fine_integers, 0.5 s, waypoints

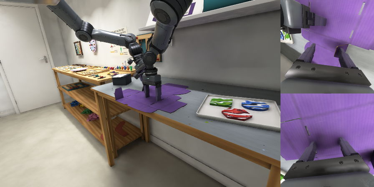R 410 -76 815, 0 0 -100, 1 100 0, 76. L 488 35 879, -1 -49 -87, 1 87 -49, 76. Base. Camera -107 -612 1083, 60 74 -31, 76 -65 -9
40953,-7612,81481,-119,-31411,8,7642,48756,3470,87872,-184,-30360,7899,7624,0,0,0

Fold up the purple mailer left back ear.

40822,-7695,80572,-105,-31429,-84,7642,48918,1355,84372,-169,-30750,6094,7620,19,-42,3
